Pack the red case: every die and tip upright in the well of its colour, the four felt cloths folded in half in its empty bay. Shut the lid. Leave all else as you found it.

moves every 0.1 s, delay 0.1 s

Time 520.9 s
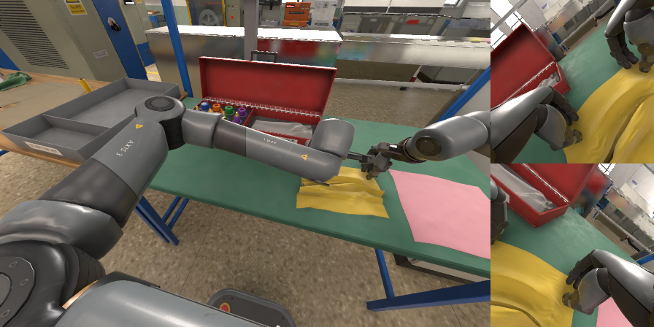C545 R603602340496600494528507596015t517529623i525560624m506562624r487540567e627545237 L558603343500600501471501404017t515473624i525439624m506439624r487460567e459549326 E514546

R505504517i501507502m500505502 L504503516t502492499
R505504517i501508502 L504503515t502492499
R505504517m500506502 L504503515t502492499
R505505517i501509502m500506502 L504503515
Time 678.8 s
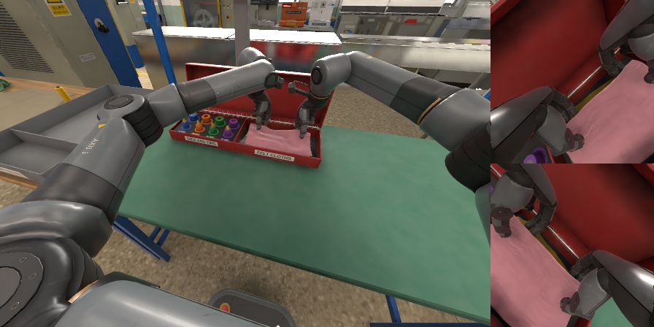C545 R554591378496595469514531594034t517521623i526572624m506572624r487540567e589540289 L518592390489595469458468415035t517479624i526428624m506428624r487460567e443548326 E514546

R501499505 L501499504
R500499504 L501498504
R501498503 L501497504
R501496503 L501496504
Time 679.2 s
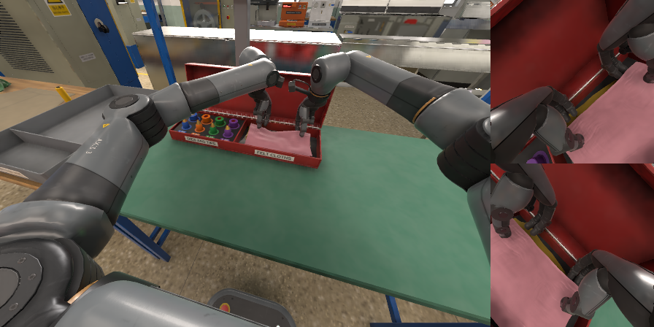C545 R555590380496595469514531594034t517522623i526572624m506572624r487540567e587541291 L518592392489595470458468415034t517479624i526428624m506430624r487460567e445548326 E514546

R501494503 L501494504501500499500m500497501
R501492503501500500500 L501493503
R500490501502500500500 L500491501502500499500
R500489499503500500500 L500488499502500499500
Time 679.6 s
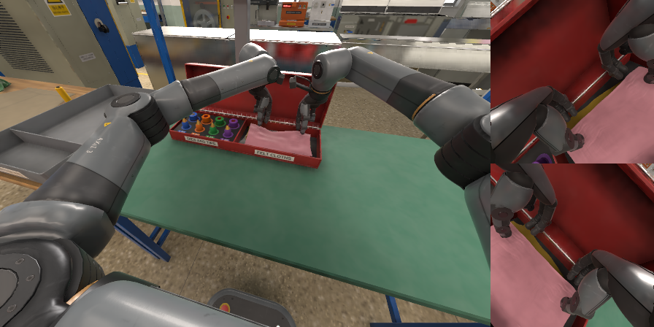C545 R555587381496595470514530594034t517522623i526572624m506572624r487540567e587539290 L519589394490595471458469415035t517479624i526428624m506427625r487460567e446547326 E514546

R500487497503500499500 L499486497502500499500m500501499
R499486495 L498486495502500499500
R497485493502500500500 L497486492502500499500m500501500
R497485490503500500500 L496485490502500499500
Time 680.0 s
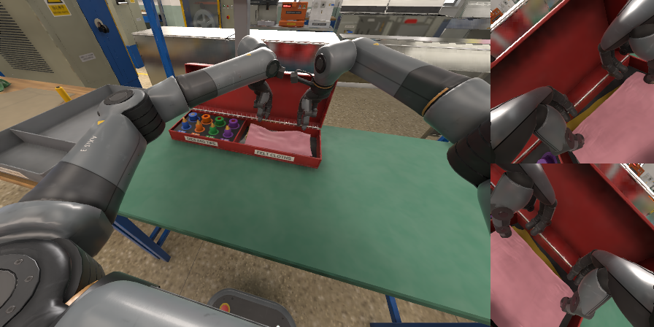C545 R555582380497596473514527595034t517522623i526572624m506572624r487540567e589536288 L518584392492596474457473414034t517479624i526428624m506428624r487460567e442545325 E514546

R497485487 L496485487502500499500e485491497
R497486485502500500500 L496486484502500499500
R496488484 L495488483
R495490484 L495491483
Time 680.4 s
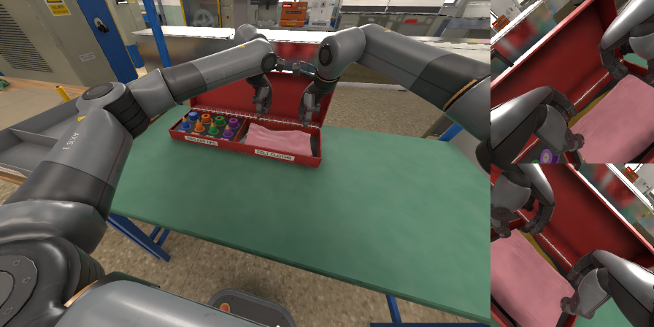C545 R553575374497597477514523596034t517522623i526572624m506572624r487540567e594532284 L516576386494597477457476413034t517479624i526428624m506428625r487460567e435542324 E514546

R496493485 L495493483
R497495487 L496495485
R498498492 L498497492
R499499497 L499499497
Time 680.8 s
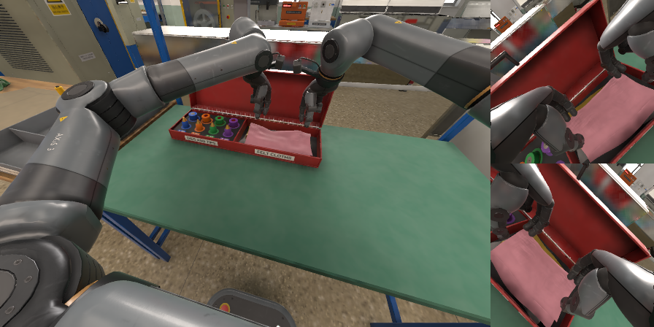C545 R551573369497597477515523596034t517522623i526572624m506572624r487540567e597531282 L515574380494597477457476413034t517479624i526428624m506428625r487460567e430541323 E514546

L500500500
hold
R500500500
R500502500 L500501501
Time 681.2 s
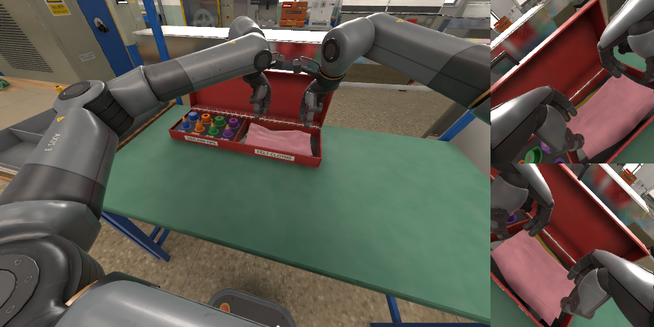C545 R551573368497597477514523596034t517522623i526572624m506572624r487540567e597531282 L514574380494597477457476413034t517479624i526428624m506428625r487460567e430541323 E514546

R501504502501501500500 L499503502501499500500
R502506504 L497506504
R503508505501501499500 L496508506502499500500
R503511506502501499500 L496510508502499499500
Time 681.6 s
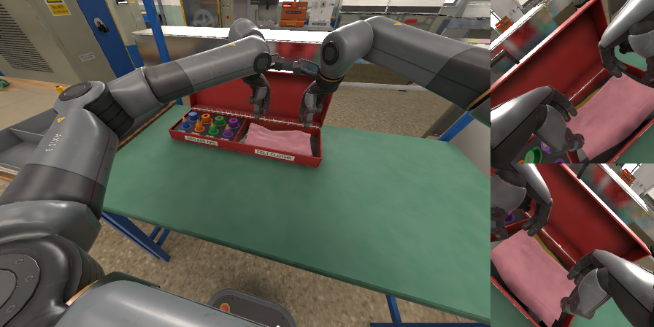C545 R552575370497598478516522596034t517522623i526572624m506572624r487540567e597532282 L513576382494597478458478412034t517479624i526428624m506428625r487460567e430542323 E514546

R504513507503501500500 L495513509502499499500
R504515508503501500500 L494514510503499500500
R504516508503501499500 L495515510503499500500
R503517506503501499500 L496517509503499499500
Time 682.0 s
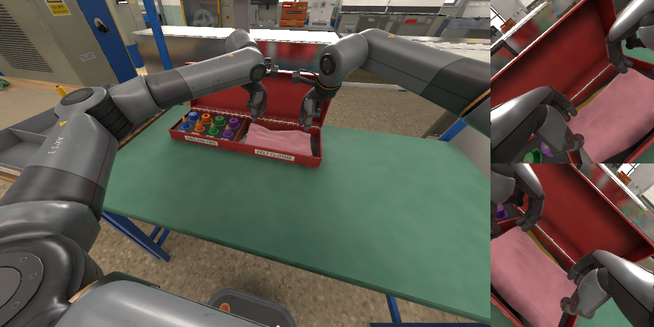C545 R554581373498598482517518597034t517522623i526572624m506572624r487540567e597534283 L511582386495598482459481411034t517479624i526428624m506428625r487460567e428545323 E514546

R503517505502501500500 L496518507502499499500
R502518503 L497519504
R501518502 L499518502
R500515501 L500516501
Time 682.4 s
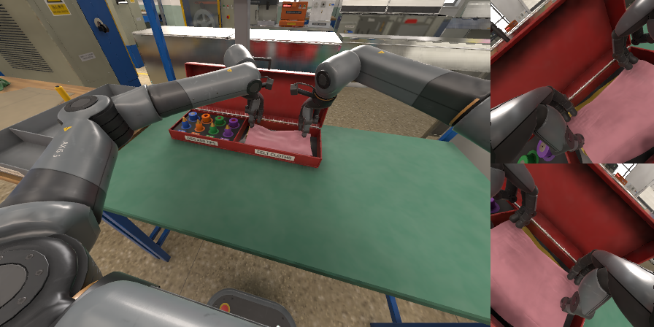C545 R555588375498599483518517597034t517522623i526572624m506572624r487540567e598538283 L510589388496598483459483410034t517479624i526428624m506428625r487460567e427549322 E514546

R500512500 L500513500
R500509499 L500509499
R500506499 L500507499
R500503500 Le500499500
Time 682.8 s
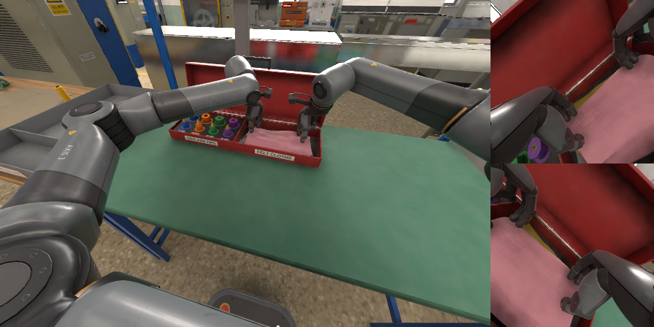C545 R555593375498599484518517597034t517522623i526572624m506572624r487540567e598539283 L510594388496598483459483410034t517479624i526428624m506428625r487460567e427551322 E514546

R500502500 L501502500
hold
hold
hold
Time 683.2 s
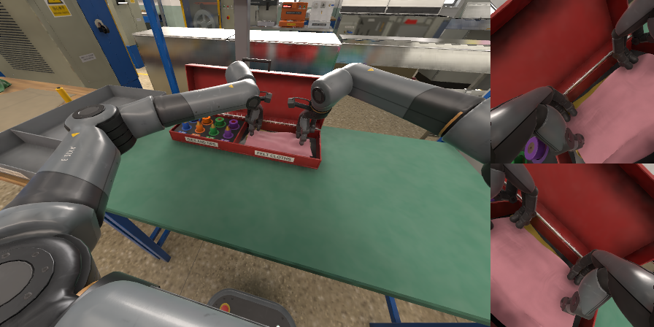C545 R555595375498599484518516597034t517522623i526572624m506572624r487540567e598540283 L511597388496598483459483410034t517479624i526428624m506428625r487460567e427552322 E514546

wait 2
R500499500 L499499500
R500495500 L499495500
R500490499 L500490499
R500483498 L500482498
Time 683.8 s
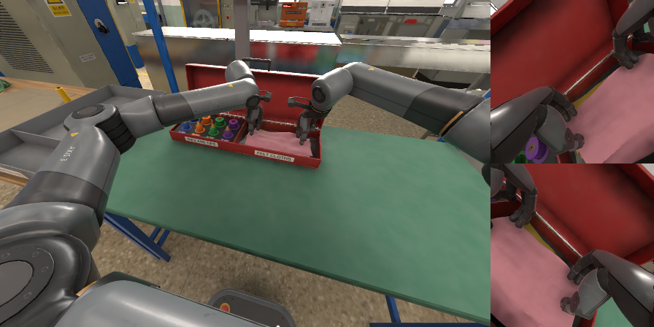C545 R555594375498599484518517597034t517522623i526572624m506572624r487540567e598539283 L510595388496598483459483410034t517479624i526428624m506428625r487460567e427551322 E514546

R500477496501500500500 L499475498501500500500
R502471489503499500500 L497468499503499499500
R504467481505497499500 L496463499506499498500
R506467474507496499500 L495458498509498497500
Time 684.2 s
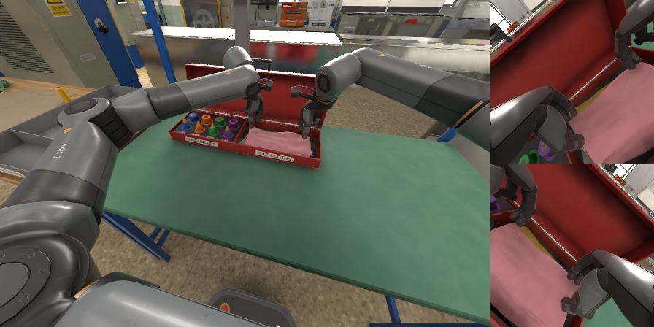C546 R555584372498599487517514598034t517522623i526572624m506572624r487540567e602534278 L510584388497599486460486409034t517479624i526428624m506428625r487460567e425547321 E514546

R507470469508496499500 L494457498511497497500
R508474465508496499500 L494456501512497497500e488484493
R510477463508495499500 L495456504512498496500
R512482461508495499500 L495457507512498496500
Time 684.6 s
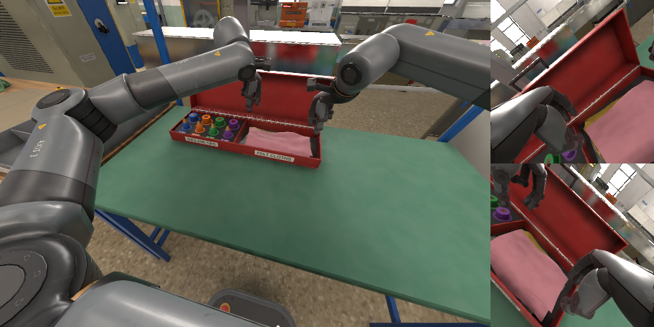C545 R558571359500600499511501599034t517522623i526572624m506572624r487540567e613529264 L508566389502600503463503407034t517479624i526428624m506428625r487460567e420541319 E514546

R513487460508494500500 L496459509512498496500
R515491460507494500500 L497460513511497496500
R516494459507495500500 L498460516511497496500
R516495459507495500500 L499462518512498496500
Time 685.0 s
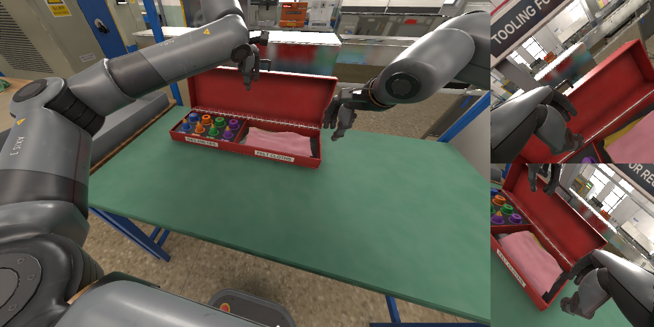C545 R565566340501599513502487599034t517522623i526572624m506572624r487540567e622528242 L506546395509597522468523408034t517479624i526428624m506428625r487460567e420537318 E514546

R515496458508494500500 L500464520512498496500e505492500
R514497458508494501500 L502469525511498496500
R514499459507495501500 L504476529509498497500
R512500465505495501500 L505486530506499498500
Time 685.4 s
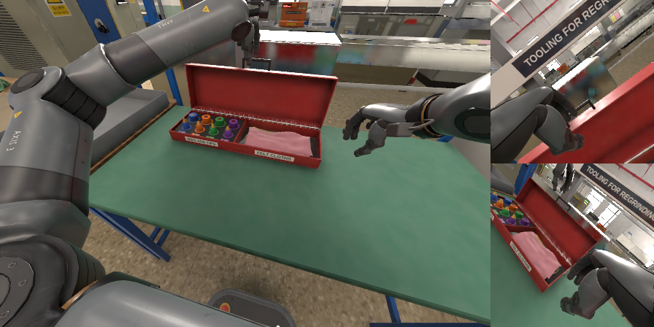C545 R570564325500597524495476597034t517522623i526572624m506572624r487540567e622527213 L507533405513593535471538412034t517479624i526428624m506428625r487460567e425534320 E514546

R509501471504496501500 L505493528505500498500
R506502479503497501500 L504497522
R504502486503498500500 L503498515502500499500
R503501492 L502498509502500500500
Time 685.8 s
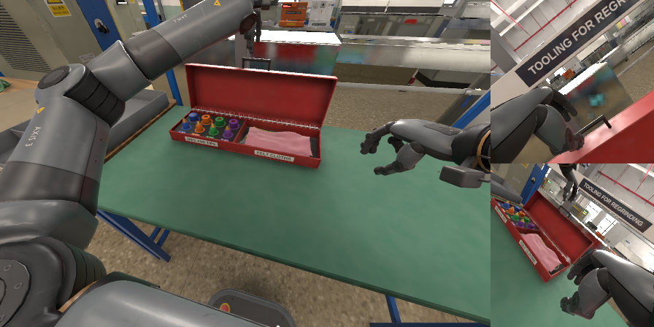C545 R573565313498595531490469594034t517522623i526572624m506572624r487540567e616526196 L510529416515590540472543414034t517479624i526428624m506428625r487460567e432535322 E514546

R502501496 L501500504
L500500502
hold
R500499500
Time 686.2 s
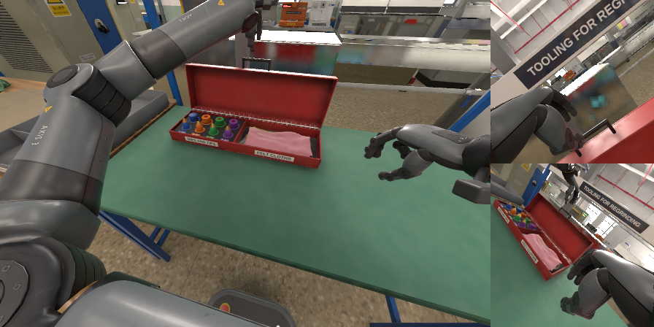C545 R574565312498595531490469594034t517522623i526572624m506572624r487540567e615526194 L510529417514590541472544415034t517479624i526428624m506428625r487460567e432535322 E514546

hold
hold
L500501500
L501504501
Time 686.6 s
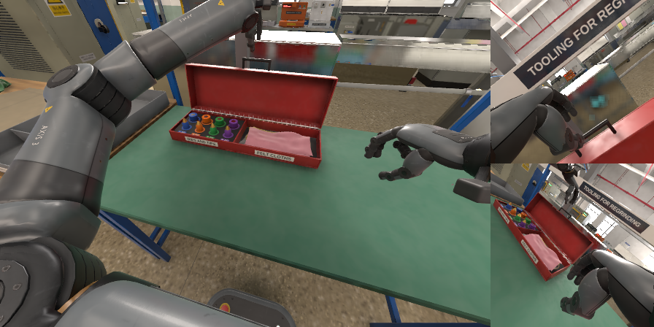C545 R574565312498595531490469594034t517522623i526572624m506572624r487540567e615527194 L510529417514590542472544415034t517479624i526428624m506428625r487460567e432535322 E514546

L502507502
L502509504
L503512505
L503515506
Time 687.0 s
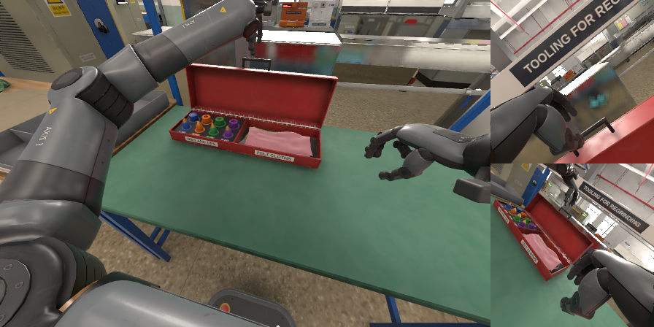C545 R574565312498595531490469594034t517522623i526572624m506572624r487540567e615527194 L511533419514590541472544415034t517479624i526428624m506428625r487460567e433536323 E514546

L504516506
L504515506e500504500
L503514505
L502511504
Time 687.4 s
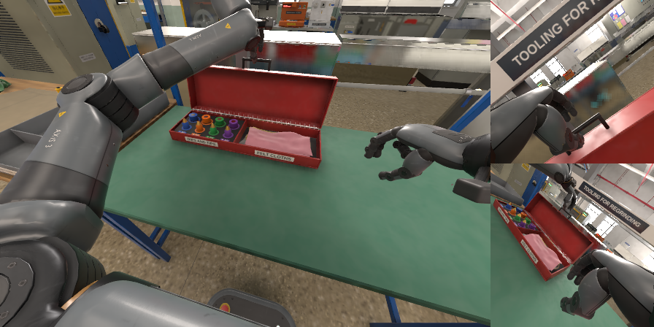C545 R574565312498595531490469594034t517522623i526572624m506572624r487540567e615526194 L512540421515590541472544415034t517479624i526428624m506428625r487460567e434539323 E514546

L502509503
L501506503
hold
L501501500
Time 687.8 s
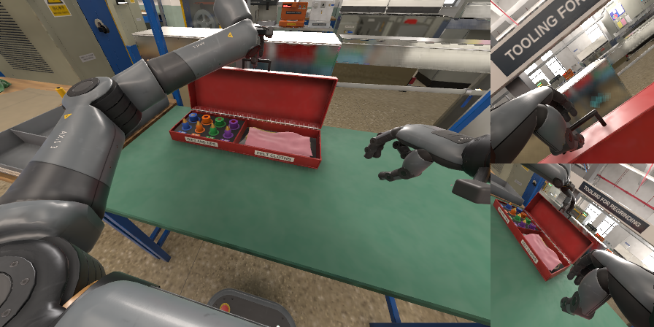C545 R574565312498595531490469594034t517522623i526572624m506572624r487540567e615527194 L513543422515590541472544415034t517479624i526428624m506428625r487460567e434540324 E514546

hold
L500500500
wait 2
Lt500497500i500502500m500503500
Lt500495500i500504500m500506500
L500500500t500495500
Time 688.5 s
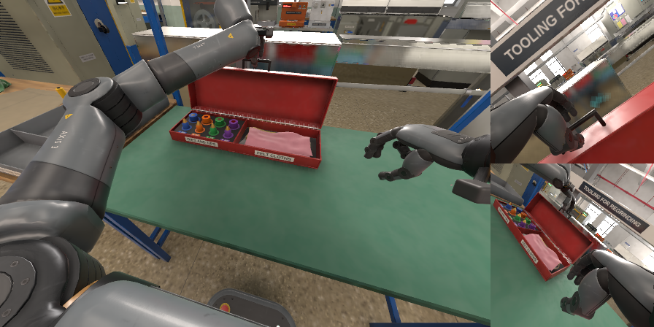C545 R574565312498595531490469594034t517522623i526572624m506572624r487540567e615527194 L513543422515590541472544415030t517477624i526429624m506431625r487460567e434540324 E514546

Lt500495500i500504500m500506500
Lt500496500i500504500m500506500
Lt500496500i500504500m500506500
Lt500496500i500504500m500506500
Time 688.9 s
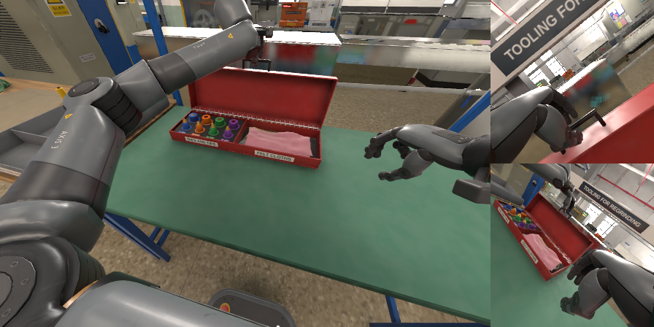C545 R574565312498595531490469594034t517522623i526572624m506572624r487540567e615527194 L513543422515590541472544415020t517472624i525434624m506437625r487460567e434540324 E514546

Lt500496500i500504500m500506500
Lt500496500i500504500m500506499
Lt500495500i500504500m500501499
Lt500495500i500505500
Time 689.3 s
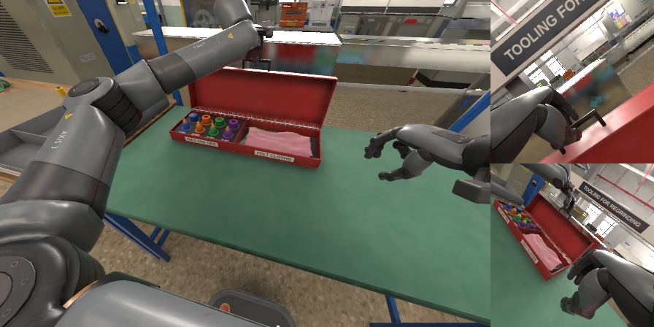C545 R574565312498595531490469594034t517522623i526572624m506572624r487540567e615526194 L513543422515590542472544415010t517467624i525438625m506442626r487460567e434540324 E514546

Lt500495500i500505500
Lt500501500i500505500
Lt500496499i500502500m500503499
Lt501488496i500505498m500507497r500500498
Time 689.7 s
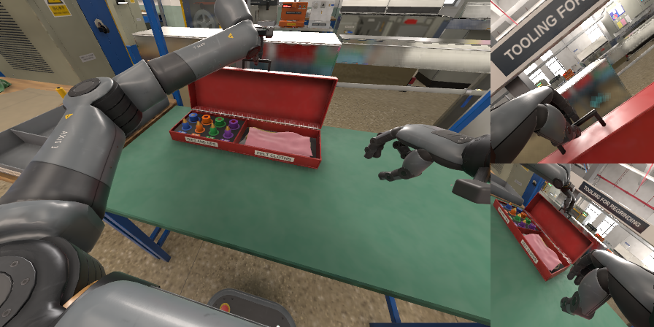C545 R574565312498595531490469594034t517522623i526572624m506572624r487540567e615526194 L513543422515590542472544415007t517465624i524442625m506441625r487460567e434540324 E514546

Lt502481493i499508496m500509496r500500497
Lt502480492i499509496m500509495r500500497
Lm500510496r500500497
L500501500i499510497r500500497
Lm500510496r500500497
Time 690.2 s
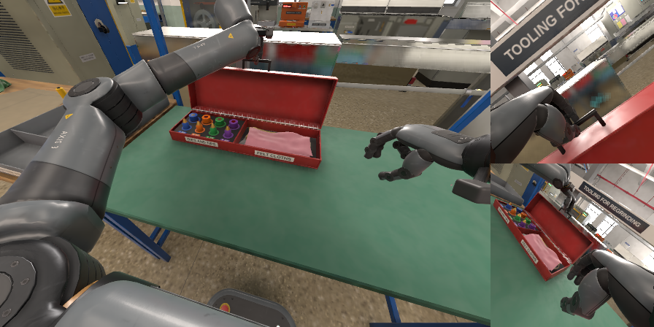C545 R574565312498595531490469594034t517522623i526572624m506572624r487540567e615527194 L513543422515590541472544415004t517463623i524442624m506442625r487460563e434540324 E514546

L500501501i499510496r500500497
L500502501
Lr500499497
hold
hold
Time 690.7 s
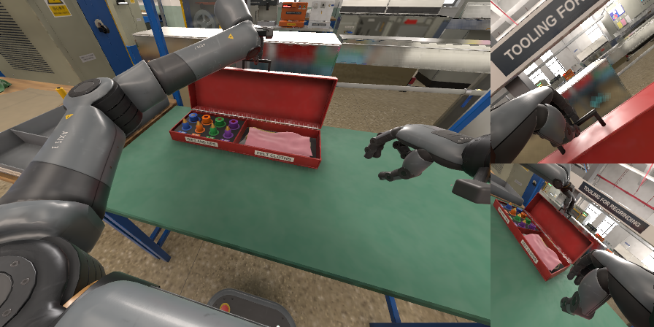C545 R574565312498595531490469594034t517522623i526572624m506572624r487540567e615527194 L513543422515590542472544415004t517463623i524442624m506442625r487459558e434540324 E514546

Lr500499499
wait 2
L499501500t503482493r500499499
L498499499
L498498497
L497498495501500499500
L497498494
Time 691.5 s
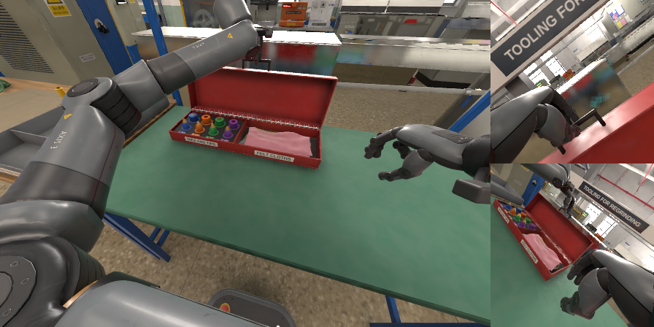C545 R574565312498595531490469594034t517522623i526572624m506572624r487540567e615526194 L513543421515590542472544415004t517463623i524442624m506442625r486457557e433540323 E514546

L497498494
L497498495
L497498495501500500500
L497498494
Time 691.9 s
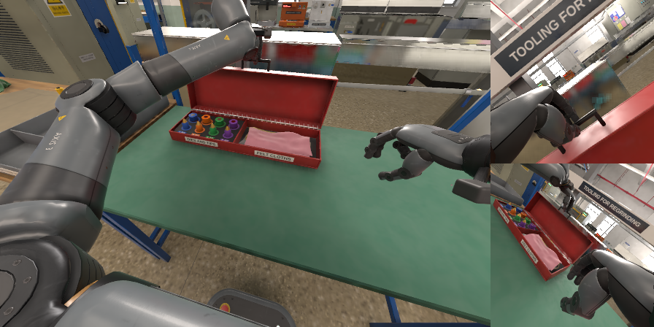C545 R574565312498595531490469594034t517522623i526572624m506572624r487540567e615527194 L512542419515589543472545415004t517463623i524442624m506442625r486457557e430541323 E514546

R499500499 L497498494
L497498494
L497498494501499500500
L497499494
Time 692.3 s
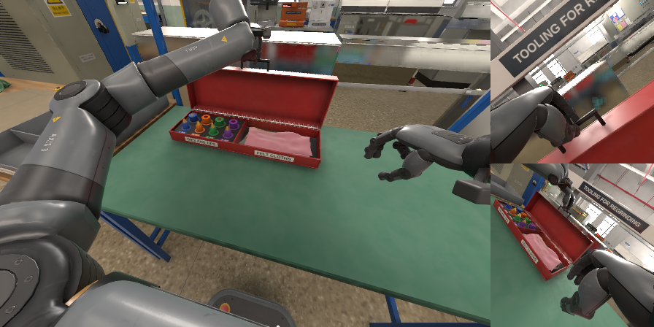C545 R574565312498595531490469594034t517522623i526572624m506572624r487540567e615527194 L511541417515589544472547416004t517462623i524442624m506442625r486457557e428541322 E514546

L497499494501500499500
L497499495
hold
hold
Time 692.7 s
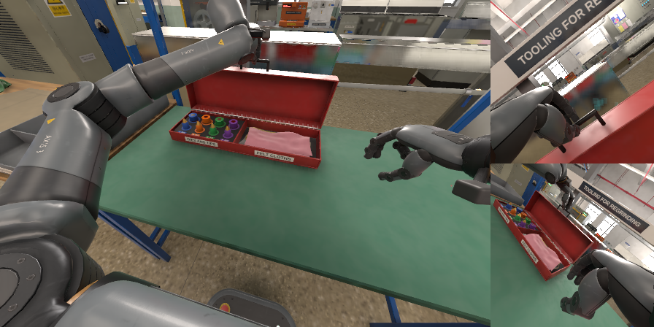C545 R574565312498595531490469594034t517522623i526572624m506572624r487540567e615526194 L511541415516588545473548416003t517462623i524442624m506442625r486457557e426541322 E514546

hold
Lt501491497i500505498m500506497
Lt500499500i500501500m500501500
Lt500501500i500499500m500499500
Lt500501500i500498500m500499500
Lt500502500i500498500m500498500
Lt500502500i500498500m500498500
Lt500502500i500498500m500498500
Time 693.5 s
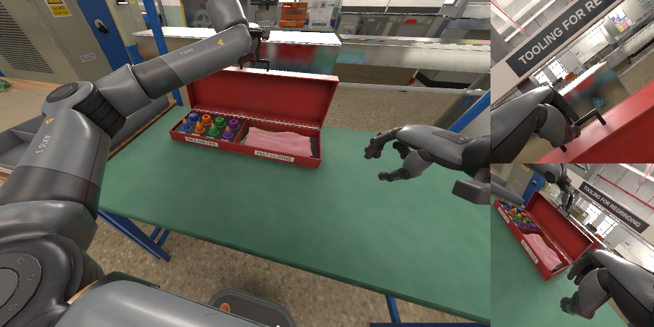C545 R574565312498595531490469594034t517522623i526572624m506572624r487540567e615527194 L510541415516588545473547416010t517465623i525439625m506438626r486457557e426541322 E514546

Lm500498499
Lm500500499
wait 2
L500500500
L500501500
L500502501
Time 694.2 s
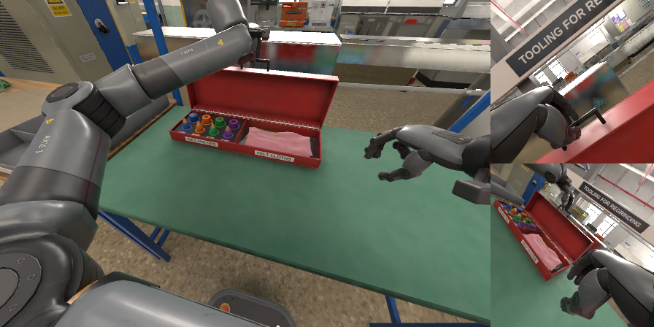C545 R574565312498595531490469594034t517522623i526572624m506572624r487540567e615526194 L510541415516588545473548416012t517466623i525438625m506437625r486457557e426541322 E514546

L501503501m500501500
L501504502i500501500
hold
L500503501
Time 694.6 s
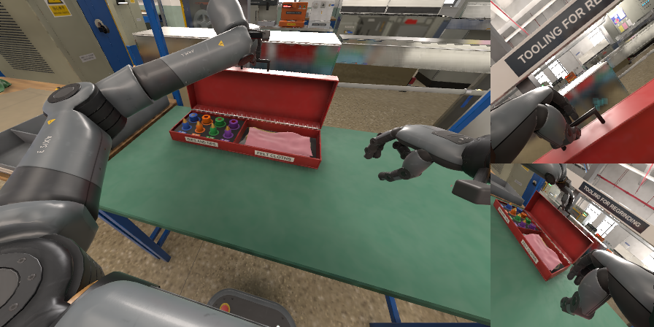C545 R574565312498595531490469594034t517522623i526572624m506572624r487540567e615527194 L511542416516588545473548416012t517466623i525437625m506437625r486457557e427542322 E514546

Li500502499
hold
L500501500m500502500
hold
hold
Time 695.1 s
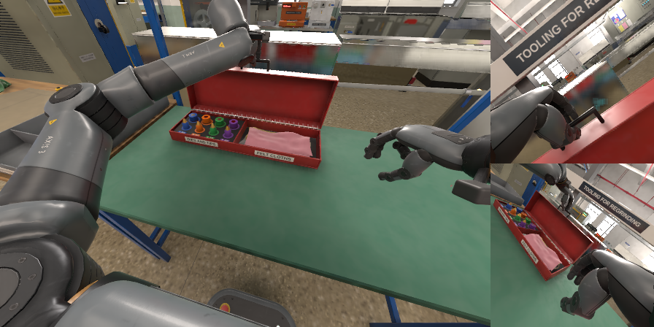C545 R574565312498595531490469594034t517522623i526572624m506572624r487540567e615526194 L511543416516588545473548416012t517466623i525437624m506437626r486457557e427542322 E514546

Lt500497500i500499500m500502499r500502510
hold
hold
Lt500497500r500500503
hold
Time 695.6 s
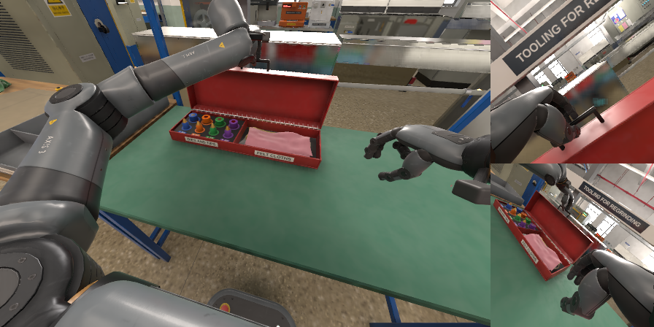C545 R574565312498595531490469594034t517522623i526572624m506572624r487540567e615527194 L511543416516588545473547416008t517461623i525436624m506437625r487459567e427542322 E514546

Lt500497500
Lt500497500
Lt500499500
Lt500496498i500503499m500505498r500500499
Lt501489495i499506498m500508496r500500497
Lt502483493i499509497m500511495
Lr500500497
Lr500500497
Lr500500497
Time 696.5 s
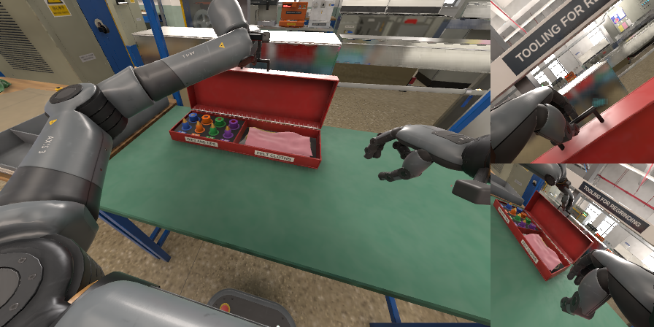C545 R574565311498595531490469594034t517522623i526572624m506572624r487540567e615526194 L511543416516588545473547416005t517459622i525438624m506438624r487459563e427542322 E514546

Lr500500497
Lr500500497
hold
Lr500499497
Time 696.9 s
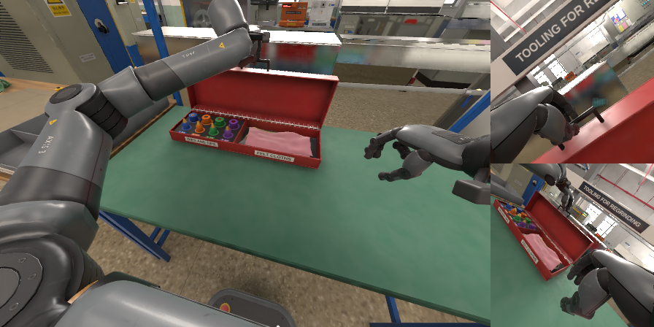C545 R574565311498595531490469594034t517522623i526572624m506572624r487540567e615527194 L511543416516588545473547416005t517459622i525438624m506438624r487459559e427542322 E514546

hold
hold
Lr500499499
hold
L499499499
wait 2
L499498497
L498498495
